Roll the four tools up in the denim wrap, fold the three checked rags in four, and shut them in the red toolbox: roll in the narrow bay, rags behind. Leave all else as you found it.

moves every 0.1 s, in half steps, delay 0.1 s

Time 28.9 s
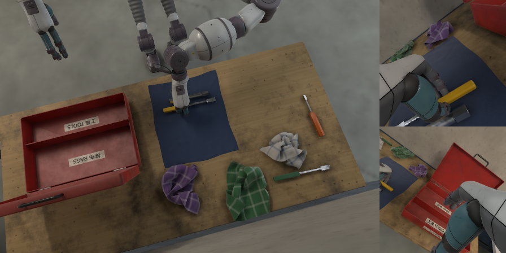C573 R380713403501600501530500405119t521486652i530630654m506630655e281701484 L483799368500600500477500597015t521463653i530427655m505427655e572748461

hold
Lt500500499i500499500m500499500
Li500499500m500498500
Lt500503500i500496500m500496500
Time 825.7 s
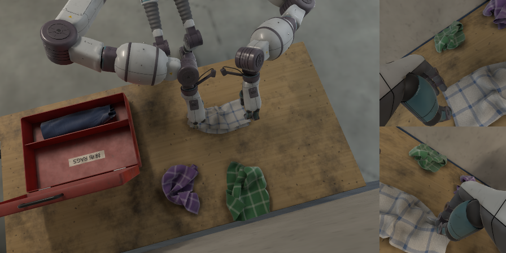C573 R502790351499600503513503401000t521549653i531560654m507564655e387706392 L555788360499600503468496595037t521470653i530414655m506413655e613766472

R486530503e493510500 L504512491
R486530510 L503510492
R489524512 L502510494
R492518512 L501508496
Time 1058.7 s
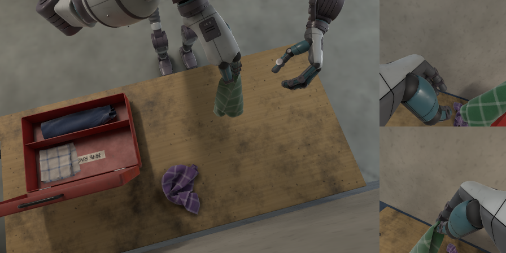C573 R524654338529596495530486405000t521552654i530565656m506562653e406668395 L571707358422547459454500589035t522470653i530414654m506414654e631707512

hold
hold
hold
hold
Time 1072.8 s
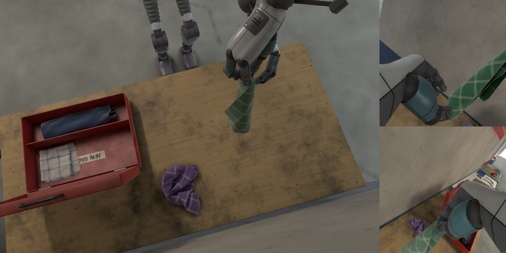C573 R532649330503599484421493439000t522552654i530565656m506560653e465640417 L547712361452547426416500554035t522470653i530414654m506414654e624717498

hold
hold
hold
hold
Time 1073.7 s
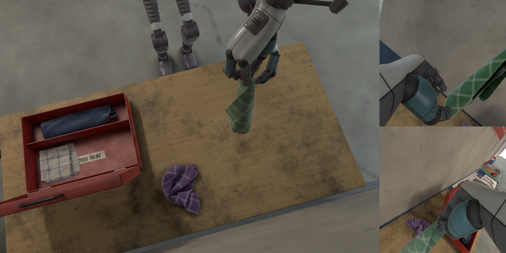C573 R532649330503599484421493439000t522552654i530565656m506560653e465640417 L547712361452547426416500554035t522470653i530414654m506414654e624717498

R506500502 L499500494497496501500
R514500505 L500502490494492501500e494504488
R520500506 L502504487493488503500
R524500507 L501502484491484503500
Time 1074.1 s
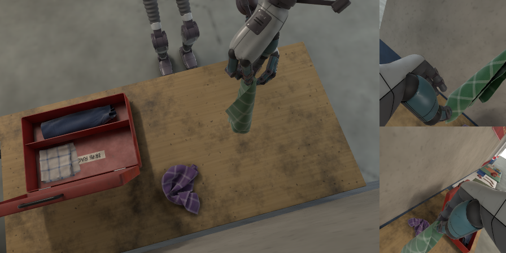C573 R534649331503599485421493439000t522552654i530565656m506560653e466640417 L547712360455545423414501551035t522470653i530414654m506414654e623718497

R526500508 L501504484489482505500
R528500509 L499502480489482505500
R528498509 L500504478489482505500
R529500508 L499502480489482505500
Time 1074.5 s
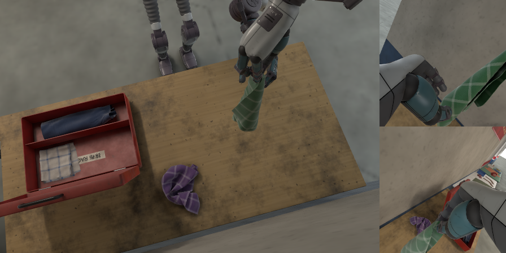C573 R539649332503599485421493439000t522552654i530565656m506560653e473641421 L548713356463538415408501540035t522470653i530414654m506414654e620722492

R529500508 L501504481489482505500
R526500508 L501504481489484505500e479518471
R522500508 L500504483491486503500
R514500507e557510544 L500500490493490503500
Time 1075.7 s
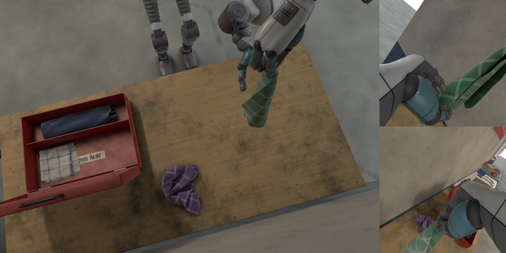C573 R547649335503599484421493439000t522552654i530565656m506560653e493644435 L548713350476528407403500525035t522470653i530414654m506414654e613728483

hold
hold
hold
hold
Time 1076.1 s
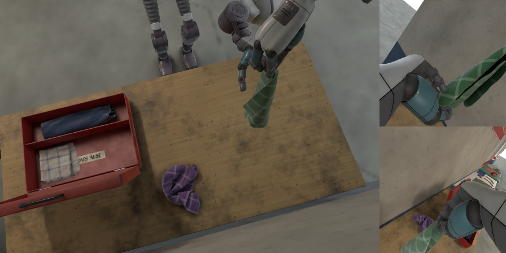C573 R547649335503599484421493439000t522552654i530565656m506560653e493644435 L548713350476528407403500525035t522470653i530414654m506414654e613728483

hold
hold
hold
hold
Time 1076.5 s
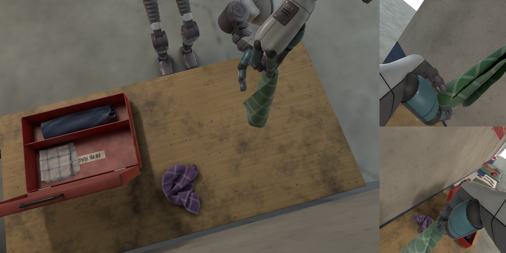C573 R547649335503599484421493439000t522552654i530565656m506560653e493644435 L548713350476528407403500525035t522470653i530414654m506414654e613728483

hold
hold
hold
hold
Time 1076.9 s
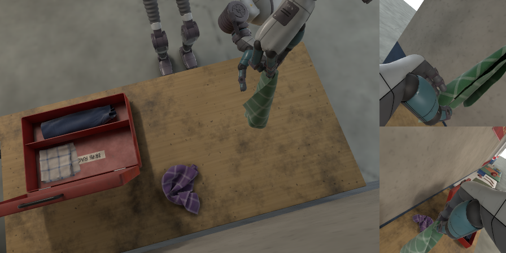C573 R547649335503599484421493439000t522552654i530565656m506560653e493644435 L548713350476528407403500525035t522470653i530414654m506414654e613728483

hold
hold
hold
hold
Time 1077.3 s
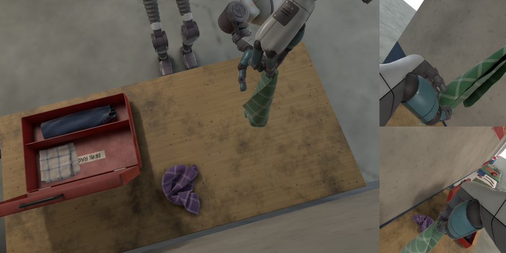C573 R547649335503599484421493439000t522552654i530565656m506560653e493644435 L548713350476528407403500525035t522470653i530414654m506414654e613728483

hold
hold
hold
hold
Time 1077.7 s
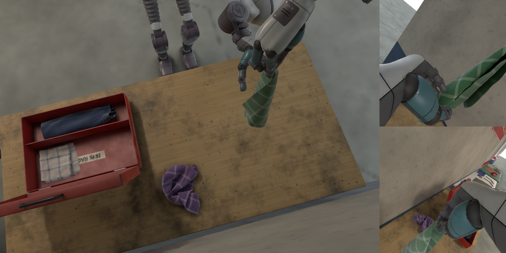C573 R547649335503599484421493439000t522552654i530565656m506560653e493644435 L548713350476528407403500525035t522470653i530414654m506414654e613728483

hold
hold
hold
hold
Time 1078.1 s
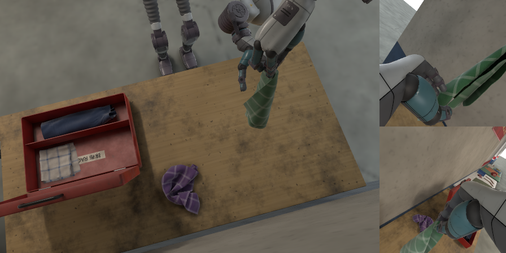C573 R547649335503599484421493439000t522552654i530565656m506560653e493644435 L548713350476528407403500525035t522470653i530414654m506414654e613728483

L498498499t500499500m500501500
L494494498498498499500i500499500m500499500
L487490498497494501500t500494499i500503500m500501500
L478486497497490501500t500499500i500500501
L472482495497488501500i500499500m500500501
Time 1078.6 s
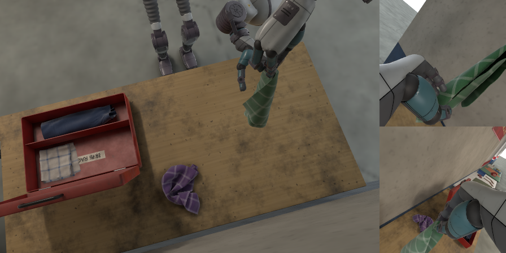C573 R547649335503599484421493439000t522552654i530565656m506560653e493644435 L547712350479527406402500522032t522467653i530415654m506414654e612729481

L470480494496488499500t500492499i500505499m500503500
L468480493494488501500t500501500i500502500m500501500e460516456
Re500500500 L470480494494488501500t500498500i500502500e452530457
L474482489497488501500t500504501m500501500e454524458
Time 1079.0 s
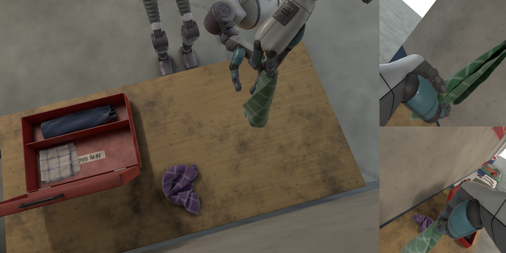C573 R546649335503599484421493440000t522552654i530565656m506560653e492644435 L540707349487523404401500513028t522465653i530417654m506416654e602732470

L480486484497490501500m500501500
L485492475i500499500
L492498470t500501500
L498498464
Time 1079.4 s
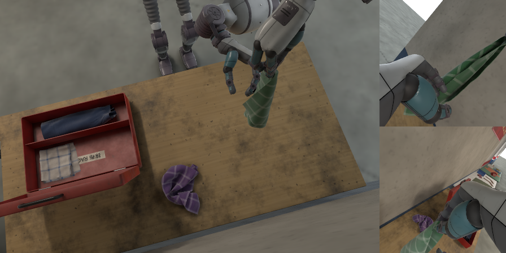C573 R546649335503599484421493440000t522552654i530565656m506560653e492644435 L537705345492522403400500509029t522467653i530417654m506417654e597734465

L499500466e485492483
Re507502505 L502500465e489490485
L502502465e489494485
Re503502502 L502502470500500500500e487498486
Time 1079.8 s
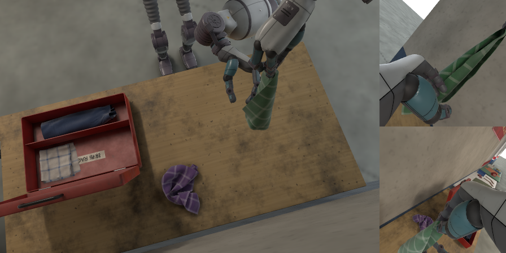C573 R547649335503599484421493439000t522552654i530565656m506560653e492644435 L537705337492522403400500508030t522467653i530417654m506417654e594733462

L501504474e491498489
Re503500502 L504500481
L501502488
L501500496
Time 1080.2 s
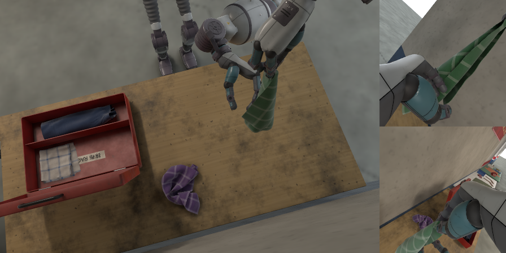C573 R546649335503599484421493439000t522552654i530565656m506560653e492644435 L538705332492522403400500508030t522467653i530417654m506417654e592732460

hold
hold
hold
hold
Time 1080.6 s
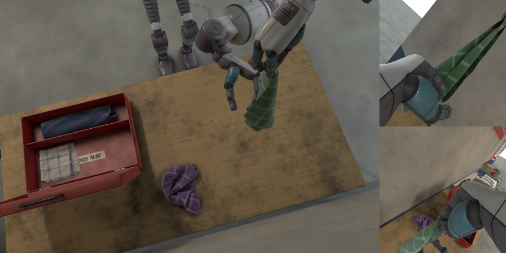C573 R547649335503599484421493439000t522552654i530565656m506560653e493644435 L538705332492522403400500508030t522467653i530417654m506417654e592732459

hold
hold
hold
hold
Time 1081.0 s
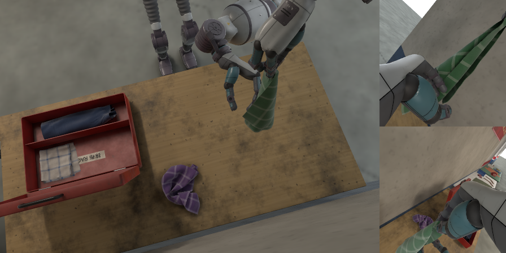C573 R547649335503599484421493439000t522552654i530565656m506560653e493644435 L538705332492522403400500508030t522467653i530417654m506417654e592732459

hold
hold
hold
hold
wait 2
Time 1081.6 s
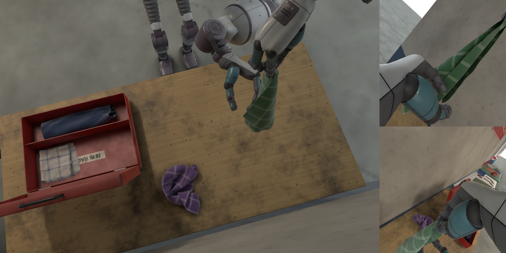C573 R547649335503599484421493439000t522552654i530565656m506560653e493644435 L538705332492522403400500508030t522467653i530417654m506417654e592732459

hold
hold
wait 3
L500498500
L498494499
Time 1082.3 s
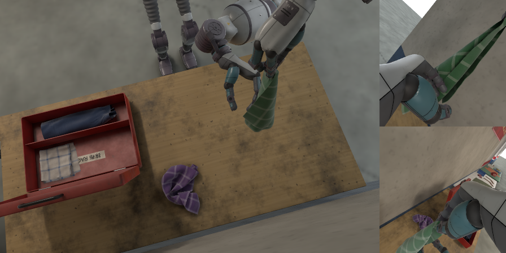C573 R547649335503599484421493439000t522552654i530565656m506560653e493644435 L538705332492522403400500508030t522467653i530417654m506417654e592732459

L497488498
L496484499
L496478499
L494476498
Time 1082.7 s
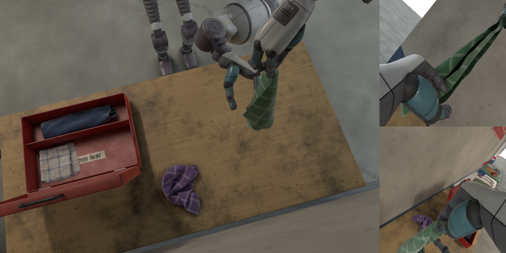C573 R547649335503599484421493439000t522552654i530565656m506560653e493644435 L537703332492522403400500508030t522467653i530417654m506417654e591731459

L494474498
L494476498e495484489
L494476498e497482491
L494476498e495484489
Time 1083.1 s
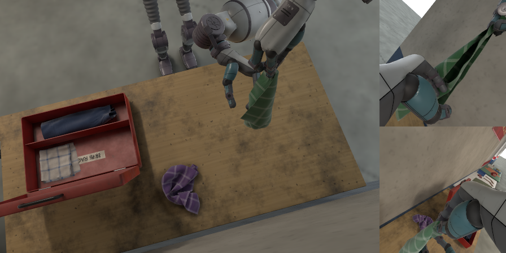C573 R547649335503599484421493439000t522552654i530565656m506560653e492644435 L536698332492522403400500508030t522467653i530417654m506417654e590729457

L494478498e495488489
Re502502501 L494482498
L496488499
L498490499
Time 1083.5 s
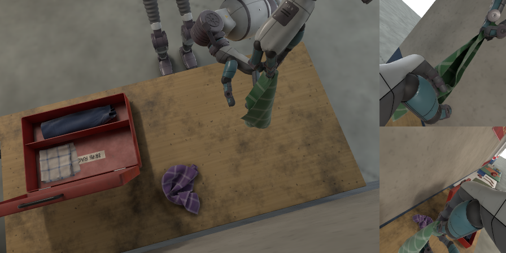C573 R546649335503599484421493439000t522552654i530565656m506560653e493644435 L535693331492522403400500508030t522467653i530417654m506417654e589726455

hold
hold
hold
hold
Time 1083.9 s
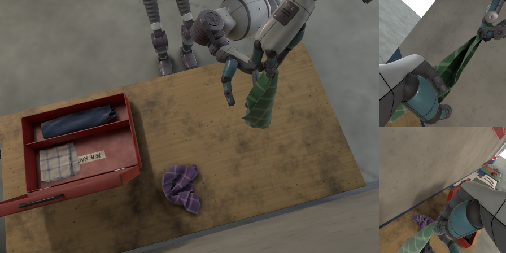C573 R547649335503599484421493439000t522552654i530565656m506560653e492644435 L535693331492522403400500508030t522467653i530417654m506417654e589726454

hold
hold
hold
hold
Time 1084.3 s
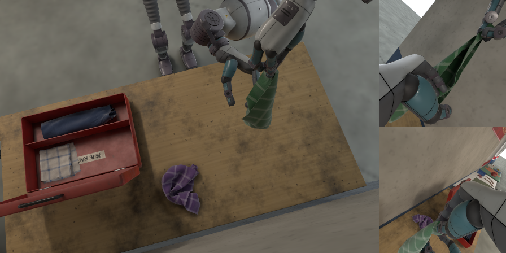C573 R547649335503599484421493439000t522552654i530565656m506560653e492644435 L535693331492522403400500508030t522467653i530417654m506417654e589726454

hold
hold
L499500504
L498500511
L495498518
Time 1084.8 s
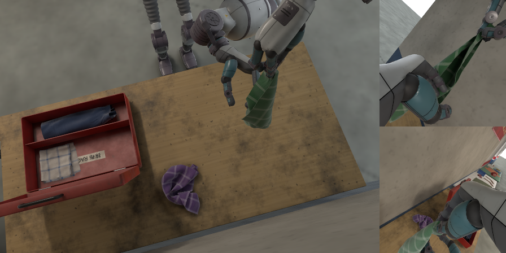C573 R547649335503599484421493439000t522552654i530565656m506560653e492644435 L535693331492522403400500508030t522467653i530417654m506417654e589726454

L493498524
L494500530e509502508
L494504533e512502511
Re503502502 L498508535e513504514
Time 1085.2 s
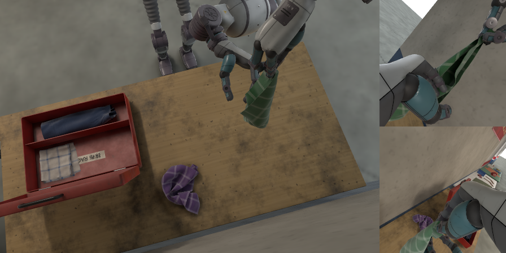C573 R546649335503599484421493440000t522552654i530565656m506560653e492644435 L533693337492522403400500508030t522467653i530417654m506417654e591727456

L502514536e513510516
L506516533e516512519
Re500500500 L507518532e516512519
L505518528
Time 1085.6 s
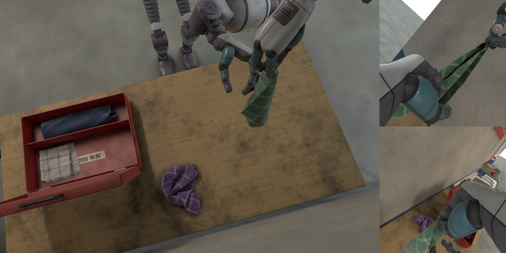C573 R547649335503599484421493440000t522552654i530565656m506560653e492644435 L533695343492522403400500508030t522467653i530417654m506417654e593728459

L505516525
L503512517
L502508511
hold
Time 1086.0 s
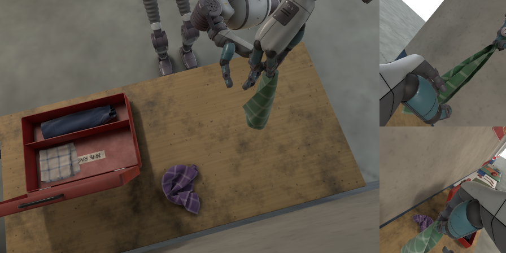C573 R546649335503599484421493439000t522552654i530565656m506560653e492644435 L534698348492522403400500508030t522467653i530417654m506417654e596731463

hold
hold
hold
hold
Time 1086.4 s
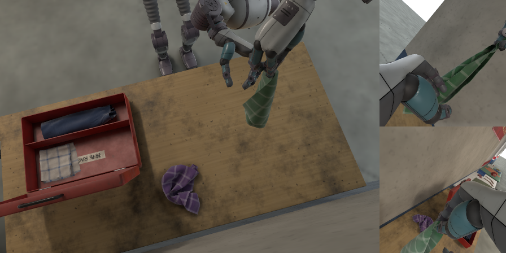C573 R546649335503599484421493439000t522552654i530565656m506560653e492644435 L534699349492522403400500508030t522467653i530417654m506417654e596731463

hold
hold
hold
hold
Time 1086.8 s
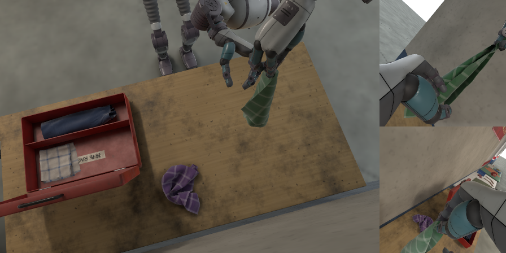C573 R547649335503599484421493439000t522552654i530565656m506560653e493644435 L534699349492522403400500508030t522467653i530417654m506417654e596731463

hold
hold
hold
hold
